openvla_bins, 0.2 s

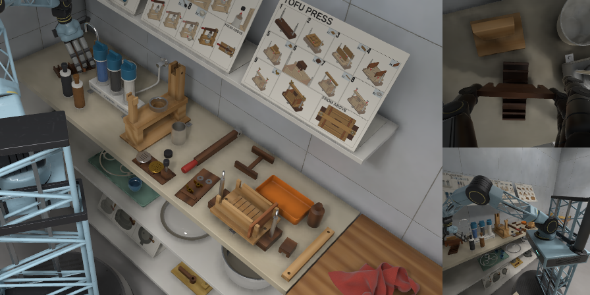R -625 -405 2258, 7 65 75, 53 62 -58, 135, tips 0 -81 177, 30 100 175, 0 77 179, -30 100 174. Camera 1422, 9 -71 -70

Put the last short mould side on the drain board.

123 120 113 127 128 123 201 128 128 128 128 128 128 128 128 128 128 128 128
